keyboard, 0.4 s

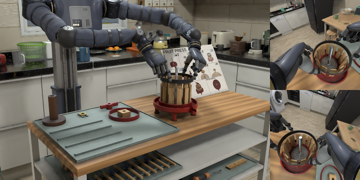R 135 312 1338, 32 93 15, 44 -1 -90, 53, tips 10 1 124, 11 95 126, 7 45 63, -10 43 56, -22 42 51. L 251 315 1397, -39 90 -20, -44 1 90, 51, tips 11 -3 125, 11 -93 126, 6 -45 63, -10 -43 56, -22 -42 51. Base. Camera 499, 0 27 96, 100 0 0

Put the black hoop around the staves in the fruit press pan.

R> d1 f14 w1 k1 j2 x15 thumb 1 0 0 index -1 1 0 L> d1 f19 w1 k1 j2 x15
